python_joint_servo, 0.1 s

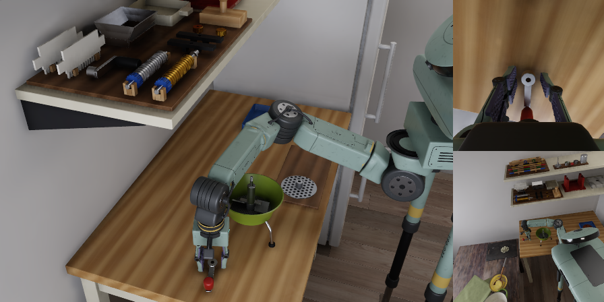R joints 17 109 -93 86 -74 94 -23, 730 227 22, 0 -11 -99, -100 -1 0, 44. Torso joints 555. Base. Camera 638 1049 945, 6 -82 -57, -100 -7 0
arm.servo_j([0.300, 1.894, -1.626, 1.499, -1.287, 1.642, -0.399])
arm.gripper.move(0.044)
torso.move(0.555)
base.move(0.000, 0.000, 0.000)

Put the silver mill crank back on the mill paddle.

arm.gripper.move(0.004)
